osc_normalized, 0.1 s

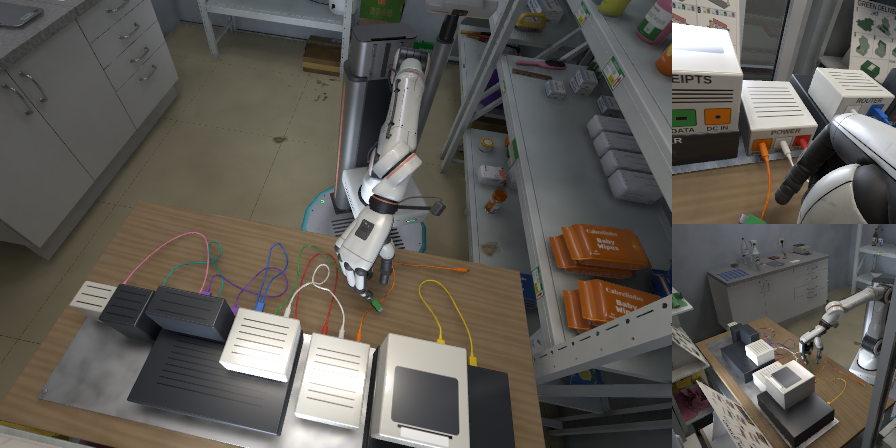R 570 -228 81, 30 17 -94, 49 -87 -1, 18, tips 21 36 177, 22 89 178, 9 61 106, -14 57 94, -30 56 84. Base. Camera 854 -434 810, -54 18 -82, 24 97 5

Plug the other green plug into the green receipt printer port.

[-0.007, -0.004, -0.007, 0.000, 0.000, 0.000, 0.89, 0.000, -0.007, -0.003, 0.001, -0.013, -0.003, 0.000, 0.000, 0.000, 0.000, 0.000, 0.000, 0.000, 0.000, 0.000, 0.000, 0.000, 0.000]
